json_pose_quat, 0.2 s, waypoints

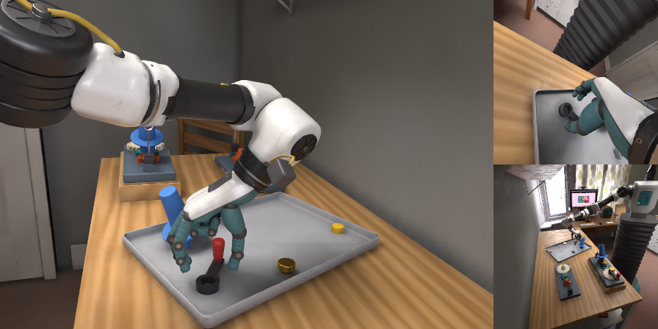R 244 -558 48, 0 0 -100, -43 90 0, 54, tips 15 12 125, 24 81 126, 6 81 125, -10 40 66, -21 39 59. Base. Camera -199 -800 354, 88 38 -29, 40 -91 4
{"arm": {"position": [0.244, -0.558, 0.048], "rotation": [0.000, -0.221, 0.975, 0.000], "gripper": 0.054, "thumb": [0.015, 0.012, 0.125], "index": [0.024, 0.081, 0.126], "middle": [0.006, 0.081, 0.125], "ring": [-0.010, 0.040, 0.066], "little": [-0.021, 0.039, 0.059]}, "base": [0.000, 0.000, 0.000]}

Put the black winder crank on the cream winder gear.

{"arm": {"position": [0.242, -0.558, 0.030], "rotation": [0.000, -0.221, 0.975, -0.002], "gripper": 0.042, "thumb": [0.015, 0.019, 0.124], "index": [0.023, 0.078, 0.125], "middle": [0.006, 0.078, 0.125]}, "base": [0.001, 0.000, 0.000]}
